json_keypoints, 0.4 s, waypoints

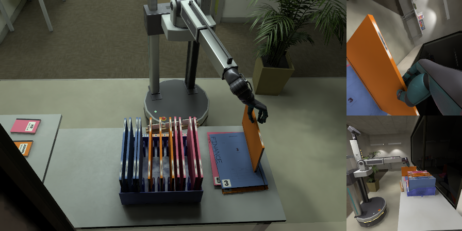R 928 150 271, 43 -2 -90, 5 100 0, 20, tips 15 30 122, 21 65 123, 4 65 122, -12 65 119, -28 71 107. Base. Camera 1696 -524 1359, -62 18 -76, 24 97 3
{"arm": {"points": [877.0, 153.0, 379.6, 927.1, 130.2, 271.2, 929.0, 170.2, 271.0], "thumb": [14.8, 29.7, 122.0], "index": [21.1, 64.7, 122.9], "middle": [4.2, 64.8, 122.5], "ring": [-12.3, 65.0, 119.1], "little": [-27.5, 70.5, 107.5]}, "base": [0.0, 0.0, 0.000]}

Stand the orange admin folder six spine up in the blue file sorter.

{"arm": {"points": [876.6, 153.1, 379.5, 927.4, 137.1, 271.1, 928.7, 163.3, 271.1], "thumb": [17.8, 47.7, 119.0], "index": [21.1, 57.7, 121.9], "middle": [4.3, 59.9, 122.5], "ring": [-12.3, 77.0, 119.1], "little": [-26.6, 71.4, 107.5]}, "base": [-0.4, 0.0, 0.000]}
